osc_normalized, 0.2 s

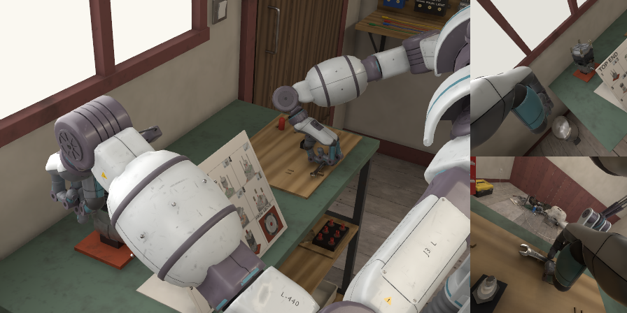R 401 -479 15, -14 3 -99, -96 25 14, 0, tips 25 42 132, 27 70 135, 9 54 86. L 678 474 401, 0 0 -100, -87 50 0, 0, tips 29 -55 100, 26 -61 154, 8 -55 93. Base. Camera 178 1207 1038, 25 -82 -51, -95 -31 3

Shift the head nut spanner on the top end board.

[0.000, 0.000, 0.020, 0.000, 0.000, 0.000, 1.00, 0.000, 0.000, 0.000, 0.000, 0.000, 0.000, 0.000, 0.000, 0.000, 0.000, 0.000, 0.000, 0.000, 0.000, 0.000, 1.00, 0.000, 0.000, 0.000, 0.000, 0.000, 0.000, 0.000, 0.000, 0.000, 0.000, 0.000, 0.000]
